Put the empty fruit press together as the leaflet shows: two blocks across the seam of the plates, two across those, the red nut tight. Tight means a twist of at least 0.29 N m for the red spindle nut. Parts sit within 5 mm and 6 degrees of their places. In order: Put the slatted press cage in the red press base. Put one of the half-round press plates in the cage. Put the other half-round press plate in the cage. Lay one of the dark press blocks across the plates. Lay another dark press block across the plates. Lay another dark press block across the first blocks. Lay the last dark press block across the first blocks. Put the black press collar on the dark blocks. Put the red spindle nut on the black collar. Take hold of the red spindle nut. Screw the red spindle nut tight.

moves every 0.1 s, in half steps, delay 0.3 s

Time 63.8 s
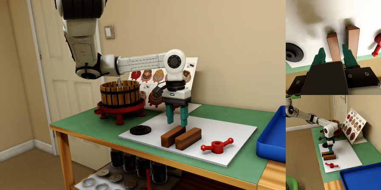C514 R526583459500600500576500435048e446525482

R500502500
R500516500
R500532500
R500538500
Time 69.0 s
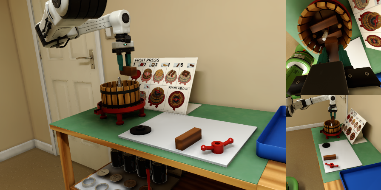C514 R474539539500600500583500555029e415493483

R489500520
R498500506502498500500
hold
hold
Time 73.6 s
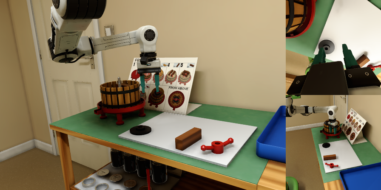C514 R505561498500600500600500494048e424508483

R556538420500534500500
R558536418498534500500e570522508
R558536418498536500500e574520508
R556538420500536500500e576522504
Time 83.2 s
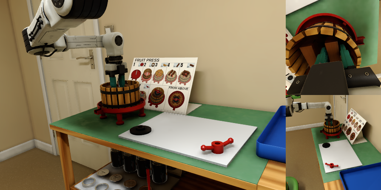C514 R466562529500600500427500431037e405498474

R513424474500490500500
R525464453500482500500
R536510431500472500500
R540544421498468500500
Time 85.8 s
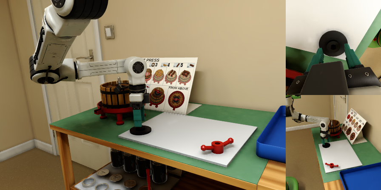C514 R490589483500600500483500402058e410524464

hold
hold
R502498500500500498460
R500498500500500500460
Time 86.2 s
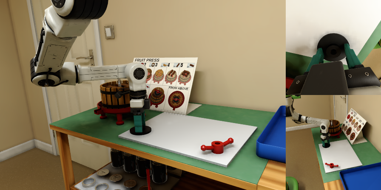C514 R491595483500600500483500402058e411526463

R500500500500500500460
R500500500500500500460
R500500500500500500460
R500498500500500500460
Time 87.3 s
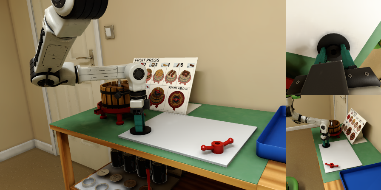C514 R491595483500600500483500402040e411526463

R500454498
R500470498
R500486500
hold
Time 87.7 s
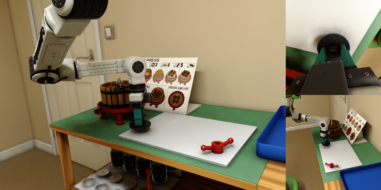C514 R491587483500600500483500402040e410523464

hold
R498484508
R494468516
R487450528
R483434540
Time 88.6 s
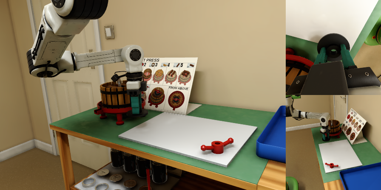C514 R488575489500600500483500402040e408517467

R474422563
R472432571500498500500
R468444579e498452516
R465456585502498500500e500458514
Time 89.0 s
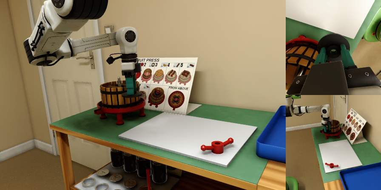C514 R483558500500600500484500401040e406506472

R463466589502498500500e506464516
R463474589500496500500e510472516
R466486583e514478516
R470496575502498500500e516488514
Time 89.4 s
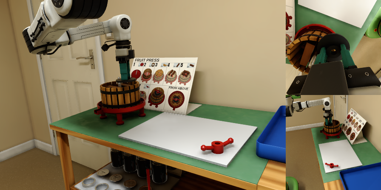C514 R477546517500600499485500401040e406497475

R476502557e512492510
R485502538
R491502518
hold
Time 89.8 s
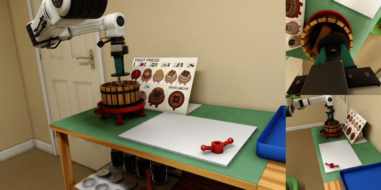C514 R470543532500600499487499401040e409492479

hold
hold
R500504498
R500512498
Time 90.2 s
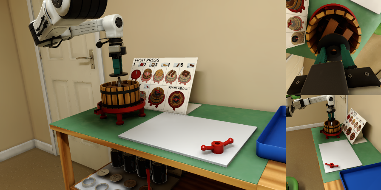C514 R467544540500600500487500401040e410492480

R500516498
R500516500500498500500
R500520500
R500526500
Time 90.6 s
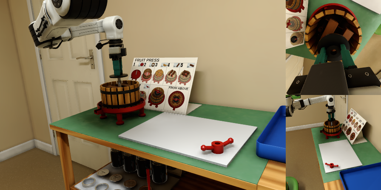C514 R467546539500600500487500401040e410493480

R500530498
R500532498
R500528500
R498518500
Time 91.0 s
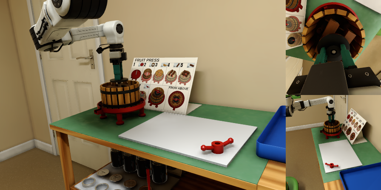C514 R467551539500600500488500401040e410496479

R500508500
R500500498
hold
hold
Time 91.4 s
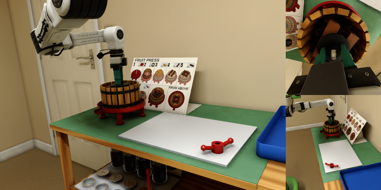C514 R467557539500600500488500401040e411499478

R500496500
hold
hold
hold
R500500500500500500512
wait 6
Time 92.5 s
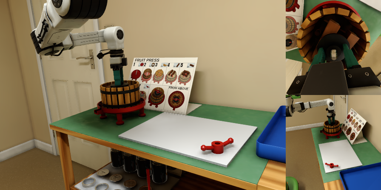C514 R467557539500600500488500401052e411499478

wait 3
R500498498
hold
hold
R500482498
R502464496500500500504
R510444484500498500500
R525440469500496500500
R544464445500492500500
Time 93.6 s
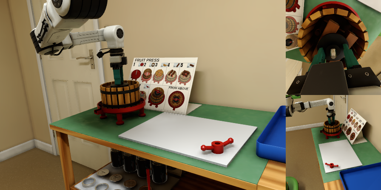C514 R467554539500600500488500401052e411499478

R558500426500490500500e502512498
R564522418500490500500e508522498
R565528416498490500500e514528500
R564530418498490500500
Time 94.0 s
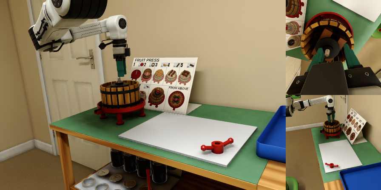C514 R474546530500600500492500400056e410496479

R564532418498490500500
R564532418500490500500
R565534416500490500500
R564532418500490500500
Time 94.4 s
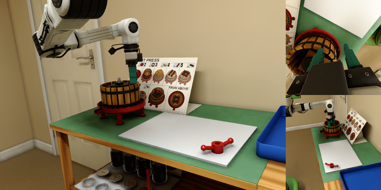C514 R488552513500600500500500400056e412502478

R564532418500490500500e542514517
R562532418498490500500e545502523
R562532418498488500500e553516518
R564532418500488500500e562534512
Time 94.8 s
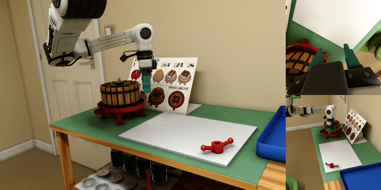C514 R502559495500600500508500400056e420510480

R564532418500490498500e568540506
R562532420500490498500
R562532418500490500500
R564532418500490500500
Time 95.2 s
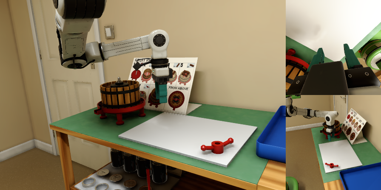C514 R515566478500600500516501401056e432514484

R564532418498490500500e586524501
R562532418498490500500e588510505
R562532418500490500500e590518493
R564532418500490498500e589534477
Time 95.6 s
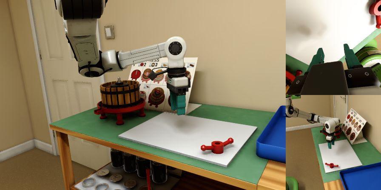C514 R529573460500600500523500403056e448523483

R564532420500490498500e585538469
R560528424500490500500e579534464
R552526432500490500500e571526464
R540520449
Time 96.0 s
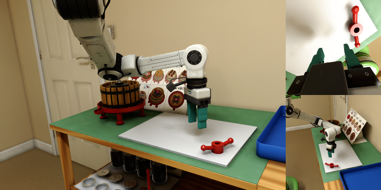C514 R543580443500600500531500405056e467528482

R525512467500496498500
R513506482
hold
hold
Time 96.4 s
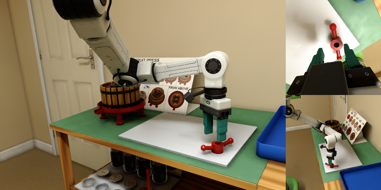C514 R553585430499600500536500407056e482533475

R500498500
R500500500
R500510500
R500520500
R500530500
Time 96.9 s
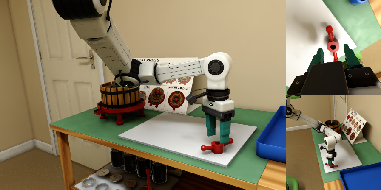C514 R554586429500600500537500407056e484534473

R500536500
R500532500
R500524500
R500512500
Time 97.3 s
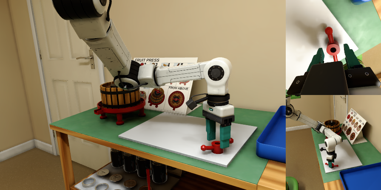C514 R554591429500600500537500407056e483536472

hold
hold
R500498500500500500460
R500498500500498500460
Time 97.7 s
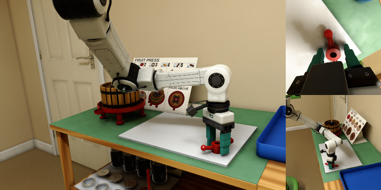C514 R554595429500600500537500407056e482537471

R500500500500500500460
R500500500500500500500
R500500500500500500460
R500498500500500500460
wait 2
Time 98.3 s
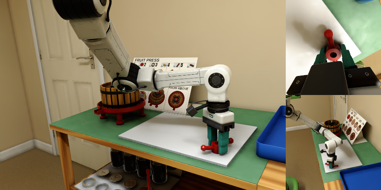C514 R554595429500600500537500407038e482538471

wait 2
R500478500
R500458500
R500450500
R500456498e512482512
R500472498
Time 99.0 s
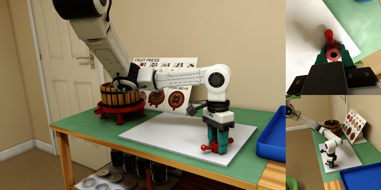C514 R554594429500600500537500407038e483537471

R500488500
hold
hold
R492494510500494500500
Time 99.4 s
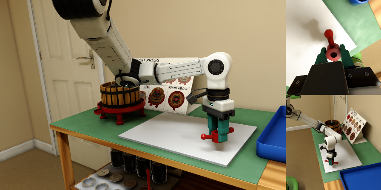C514 R554585429500600500537500407038e484534473

R483490520500486500500
R471484535500478500500
R463478549500472500500e449486524
R454474559500466500500e443470536
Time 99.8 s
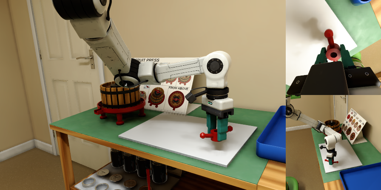C514 R553584430500600500540500408038e484534474

R450474561500464500500e437472530
R450474563500462502500e435466530
R450472563500462502500e435464528
R450472563500462500500e431474516
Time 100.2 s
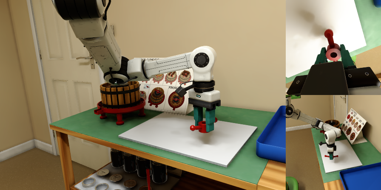C514 R544580441500600500559500419038e473531478

R452474563500462500500e430484508
R452474563500462500500e436466514
R450474563500462502500e436460514
R450472565500462500500e436470504
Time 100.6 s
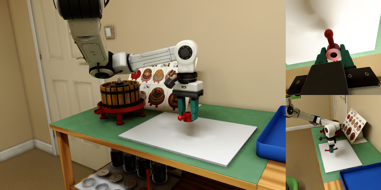C514 R534575454500600500579500439038e458525483

R452472563500462500500
R450472563500464500500
R450472565500464502500
R450474563500462502500e446478492
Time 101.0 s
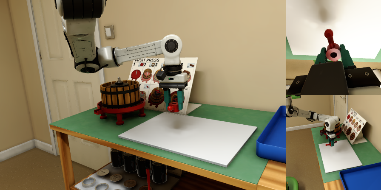C514 R523569468500600500593500464038e444519485

R452474561500462500500e448454502
R452474563500462500500e450456501
R450474565500462500500e454472491
R450472563500462500500e458484487
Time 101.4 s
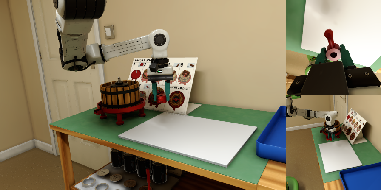C514 R513564481500600500600500491038e432516483

R450472563502462500500e462484487
R452474563502464500500e468486489
R452472563500464500500e472486489
R450474563500462500500e476484491
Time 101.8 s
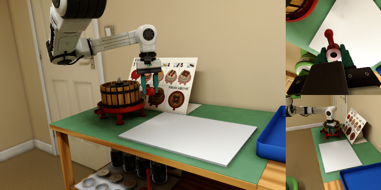C514 R502559495500600499598500519038e422509481

R450474563500462500500e478482493
R450472563500462500500e482482495
R450472563500462502500e484482498
R450472565502462502500e488480500
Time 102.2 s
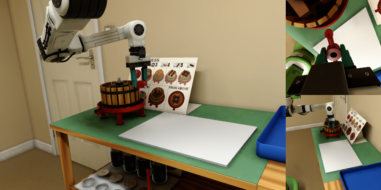C514 R491553508500600500589500545038e416506479

R448472566502462500500e488478500
R446472568500462500500e492478502
R446478568500464500500e496480504
R454484561502466500500e498484504
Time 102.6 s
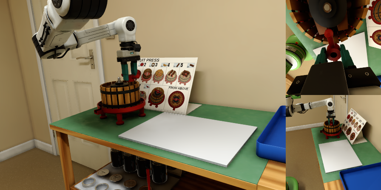C514 R481548522500600500573500569038e412502478

R463488549502468500500e500488504
R475494531500476500500e502494504
R485498520500486500500e502496502
R494498508502492500500
